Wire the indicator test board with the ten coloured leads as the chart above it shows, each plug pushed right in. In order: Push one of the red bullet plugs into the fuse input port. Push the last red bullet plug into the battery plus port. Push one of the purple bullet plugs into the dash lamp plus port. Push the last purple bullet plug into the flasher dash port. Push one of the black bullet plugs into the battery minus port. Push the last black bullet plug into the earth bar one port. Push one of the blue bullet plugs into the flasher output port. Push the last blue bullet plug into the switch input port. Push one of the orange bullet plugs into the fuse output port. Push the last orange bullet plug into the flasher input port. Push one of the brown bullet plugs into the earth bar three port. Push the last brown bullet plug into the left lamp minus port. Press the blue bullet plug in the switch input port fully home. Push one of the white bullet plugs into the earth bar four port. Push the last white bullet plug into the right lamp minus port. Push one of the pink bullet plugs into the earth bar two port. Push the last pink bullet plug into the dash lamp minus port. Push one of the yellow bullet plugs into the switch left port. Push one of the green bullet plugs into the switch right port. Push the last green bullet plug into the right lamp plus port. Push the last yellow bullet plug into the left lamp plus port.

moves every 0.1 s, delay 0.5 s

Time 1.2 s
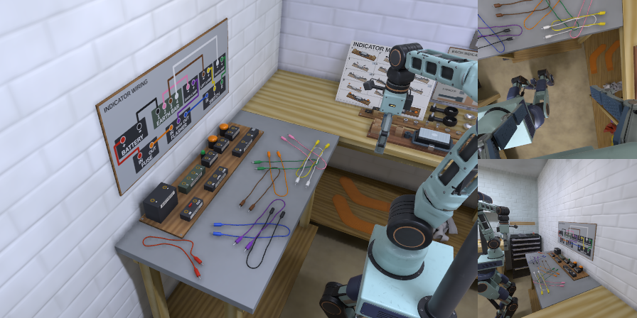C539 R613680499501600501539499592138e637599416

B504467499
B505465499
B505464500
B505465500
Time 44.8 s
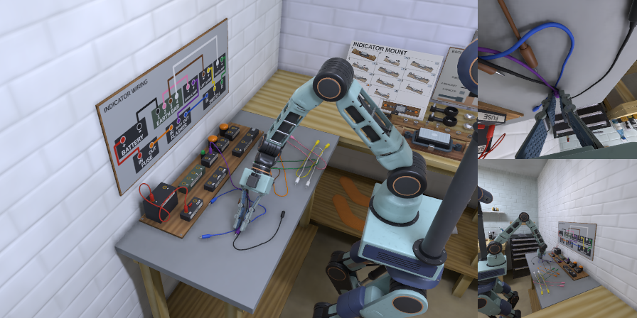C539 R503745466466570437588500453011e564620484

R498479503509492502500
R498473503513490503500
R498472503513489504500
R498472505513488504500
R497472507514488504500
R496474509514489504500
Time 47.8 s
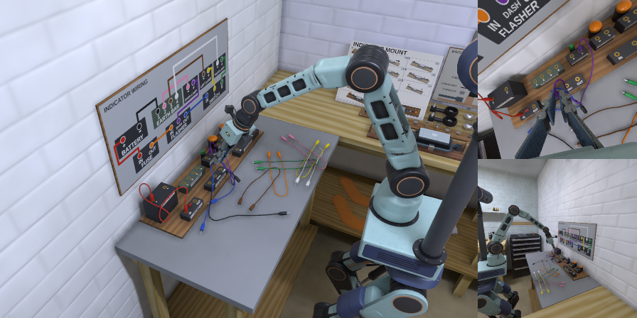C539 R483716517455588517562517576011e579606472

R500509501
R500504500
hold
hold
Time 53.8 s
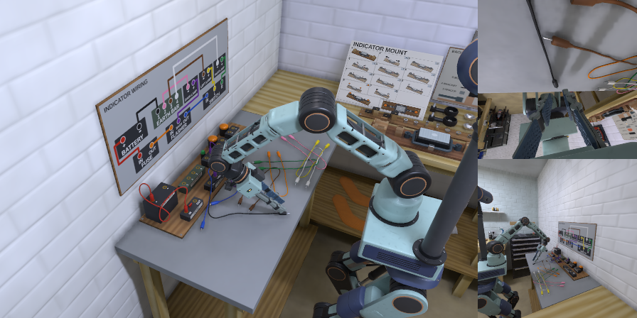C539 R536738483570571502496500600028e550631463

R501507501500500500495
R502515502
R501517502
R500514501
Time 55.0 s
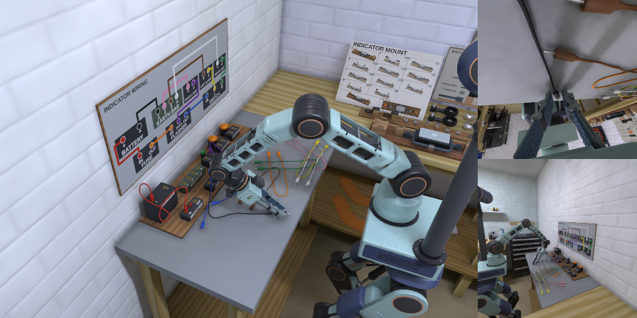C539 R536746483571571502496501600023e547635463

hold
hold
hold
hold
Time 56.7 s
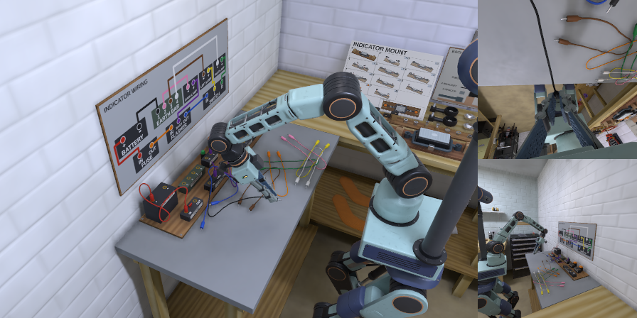C539 R524715472552585504506492599011e565616457

R469465471504504512500
R470466472504505512500
R469464472505505512500
R471463473505504512500
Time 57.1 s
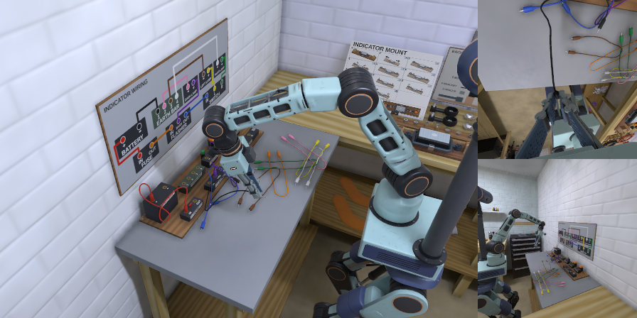C539 R509696458534594507517486598011e571612452

R473461475504504512500
R479456480504504512500
R485451485505504512500
R493448492505505512500
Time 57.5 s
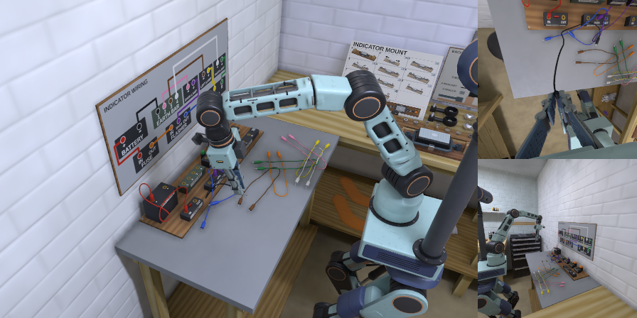C539 R496681446517598512526483595011e571612447

R498446496505505512500
R501446499505504512500
R502446499505504512500
R502452499505505512500
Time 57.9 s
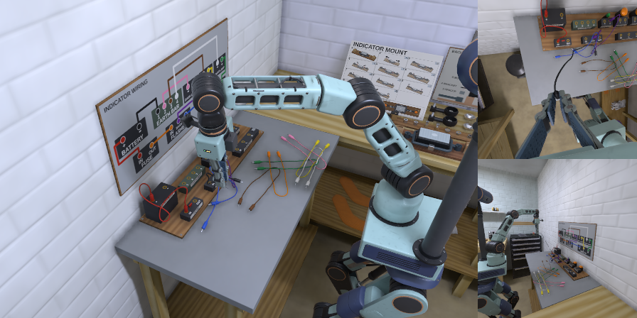C539 R488660437500598518536483592011e570614443

R501462499505505512500
R500475499504503509500
R500483500503502507500
R500493501
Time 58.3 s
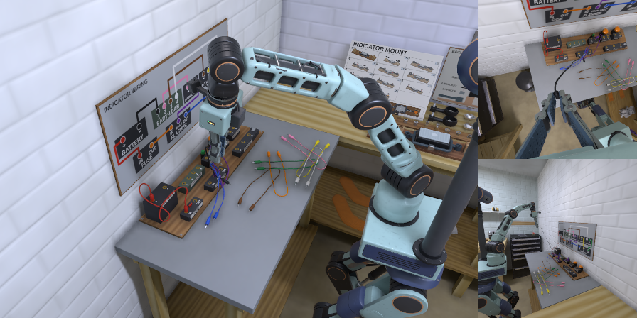C539 R488637437484595525545484588011e573613441

hold
hold
hold
R500500499500500501500
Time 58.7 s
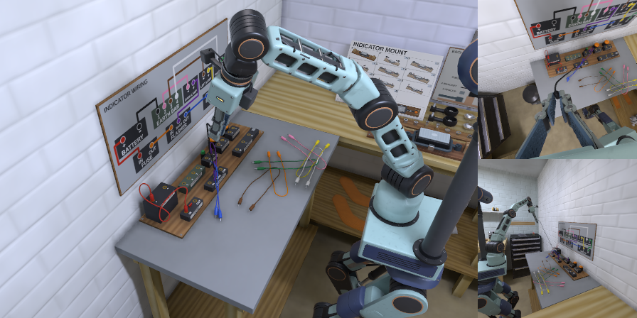C539 R488627437474592530551486585011e576611439

hold
hold
hold
hold
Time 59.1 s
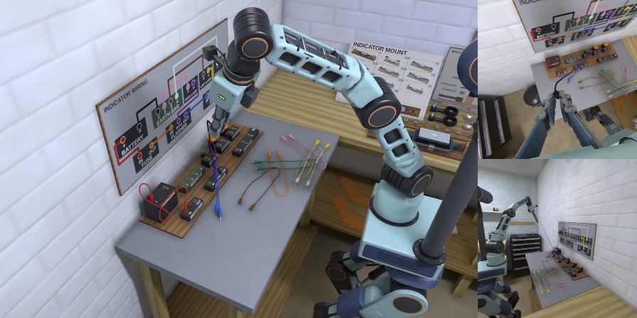C539 R488627437473591531551486585011e577611439

R504502490
R508505479
R510505473
R510505474
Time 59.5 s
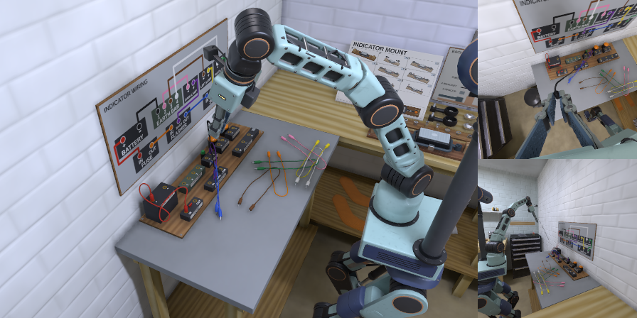C539 R488627437473591531551487585011e578610439

R510505476
R510505475
R510506474
R510506475
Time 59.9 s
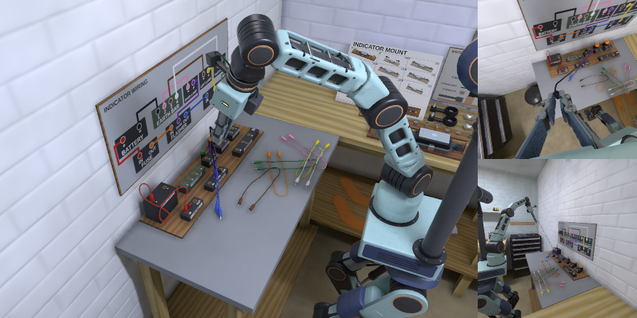C539 R491629429473591531551486585011e580610437

R510505475
R510505475
R509506474
R510506475
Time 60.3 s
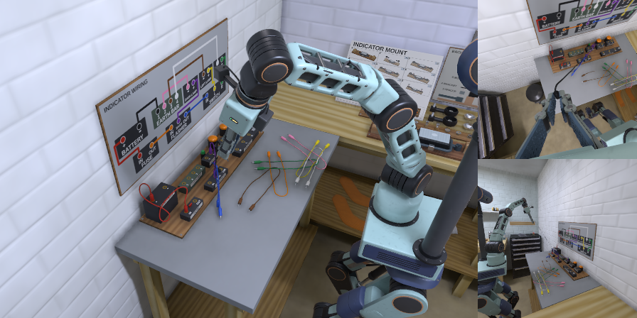C539 R496632417473591531551487585011e583609433

R510505474
R510504474
R510505473
R511506473
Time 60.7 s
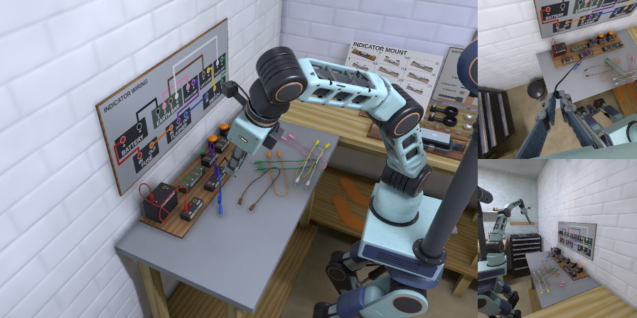C539 R500634408473591531551487585011e584611429

R511505473
R510504473
R510505472
R511505473
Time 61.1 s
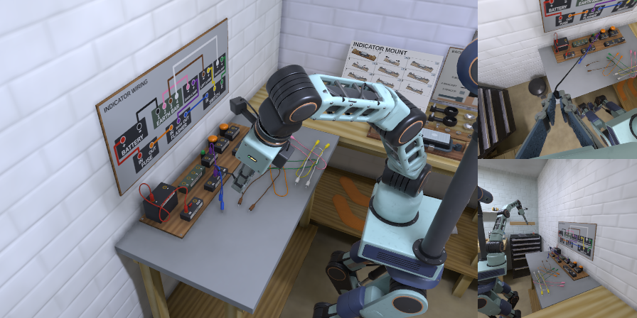C539 R504637398473591531551486585011e585613424

R510506475
R508506478e494519480
R505505486
hold
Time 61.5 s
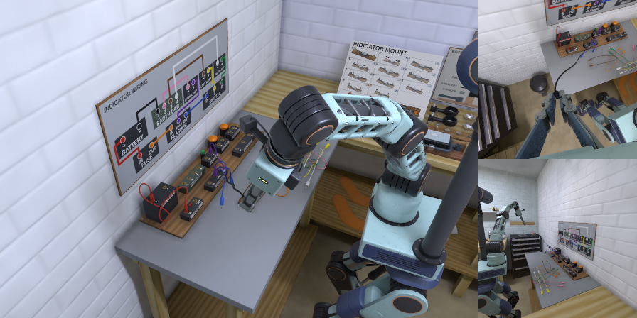C539 R509639385473591531551487585011e584617418

R501499501
R500499501
hold
hold
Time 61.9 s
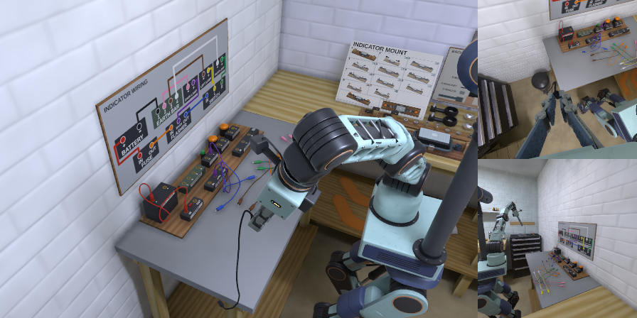C539 R512641377473591531551486585011e582623410

hold
hold
hold
hold
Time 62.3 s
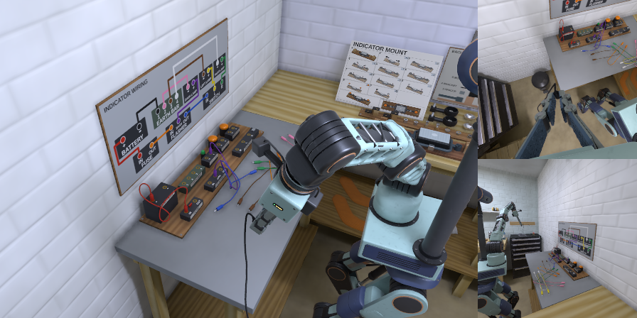C539 R512641377473591531551487585011e582623410

hold
hold
hold
hold
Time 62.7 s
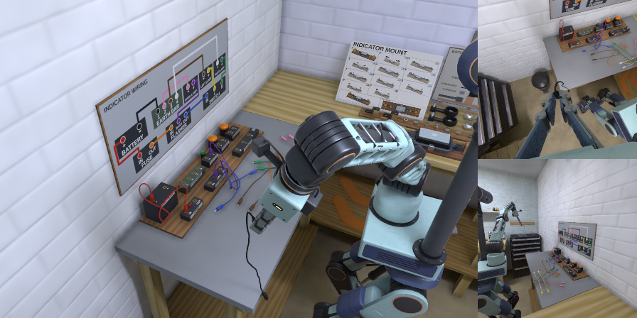C539 R512641377473591531551487585011e582623410

hold
hold
hold
hold
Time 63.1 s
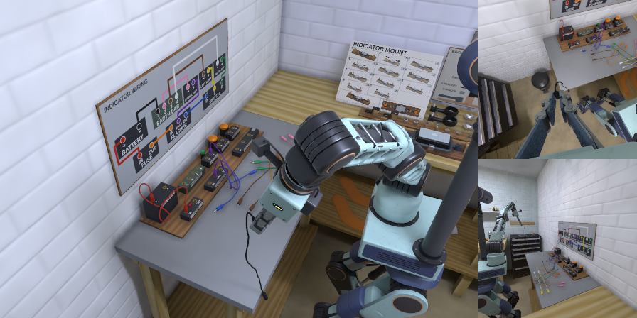C539 R512641377473591531551487585011e582623410

hold
hold
hold
hold
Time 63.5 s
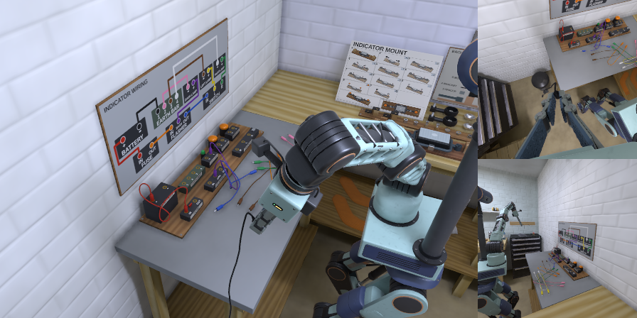C539 R512641377473591531551487585011e582623410

hold
hold
hold
hold
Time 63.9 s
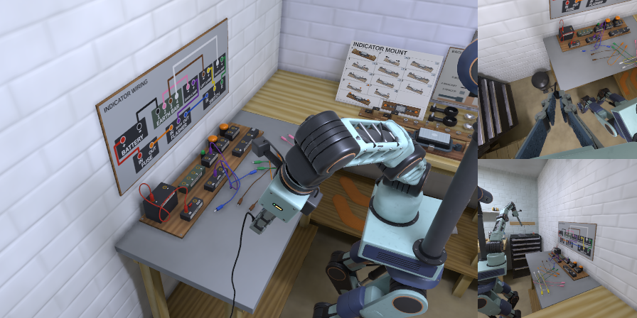C539 R512641377473591531551487585011e582623410

hold
hold
hold
hold
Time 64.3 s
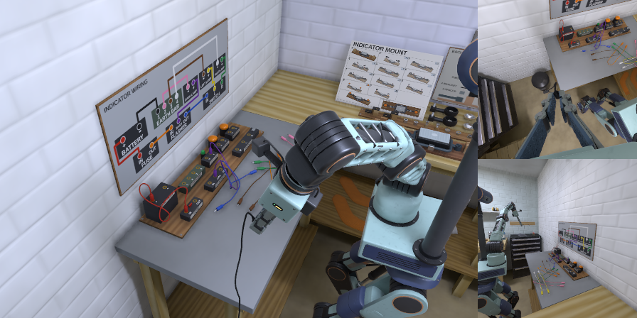C539 R512641377473591531551487585011e582623410

hold
hold
hold
hold
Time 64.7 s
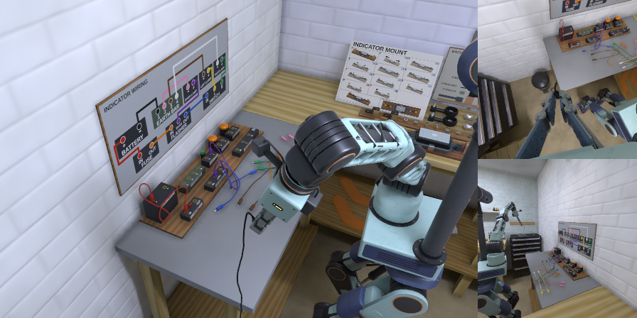C539 R512641377473591531551487585011e582623410

hold
hold
hold
hold
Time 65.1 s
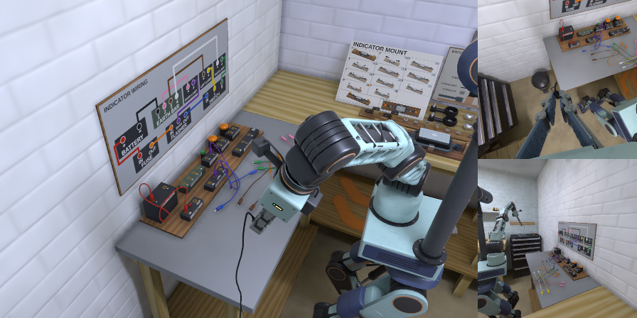C539 R512641377473591531551487585011e582623410

hold
hold
hold
hold
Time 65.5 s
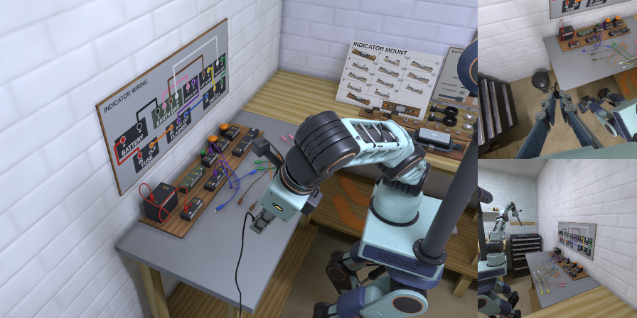C539 R512641377473591531551487585011e582623410

hold
hold
hold
hold
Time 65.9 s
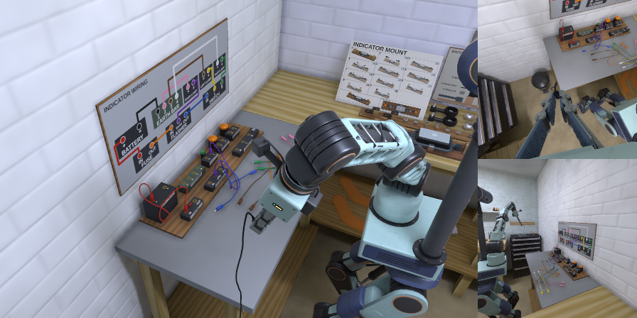C539 R512641377473591531551487585011e582623410

hold
hold
hold
hold
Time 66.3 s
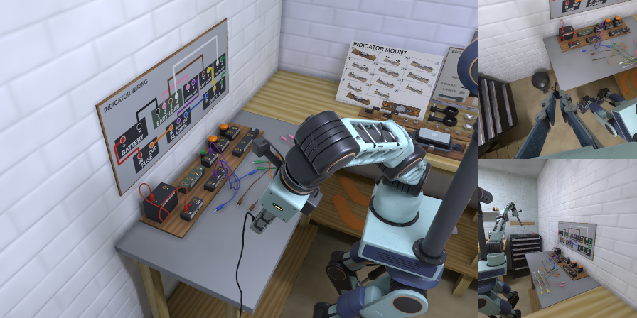C539 R512641377473591531551487585011e582623410

hold
hold
hold
hold
